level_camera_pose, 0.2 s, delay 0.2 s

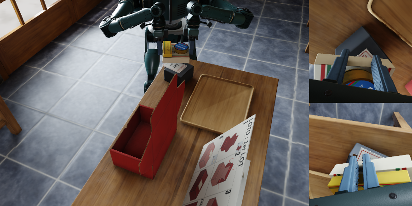R 2 777 1129, 3 97 -25, 9 25 96, 9. L 158 777 1133, -5 97 -24, -1 -24 -97, 38. Base. Camera 925, -3 71 70, 100 4 0
R501694532503597475509525596009 L540694533495597476499476403038 B500500500

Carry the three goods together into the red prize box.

R503694533507596475509525596010 L537694534491597476498475403038 B500498500
